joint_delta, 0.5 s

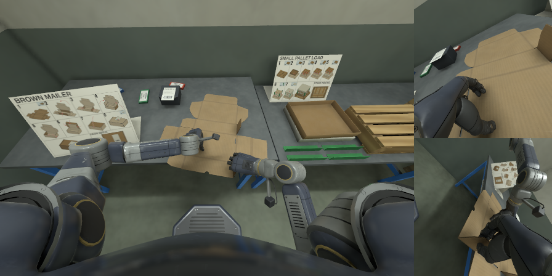R joints -33 -26 33 127 48 -73 -78, 320 -134 61, 35 -1 -94, 23 97 7, 3, tips 16 41 122, 21 57 124, 4 59 124, -12 60 122, -28 62 109. L joints 31 56 -108 97 13 -69 100, 476 29 19, 6 -19 -98, -99 -17 -3, 63, tips 15 -8 125, 24 -85 125, 6 -86 125, -9 -40 66, -21 -39 59. Torso joints 582. Base. Head 0 57. Camera 100 -1 649, 54 0 -84, 0 -100 0

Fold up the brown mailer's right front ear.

R500501502502501496501497t503522489i499487495m500492497r500494499l500495500 L503491485494481503508501t491502499i500499500m500503500r500500500l500500500 B500500500
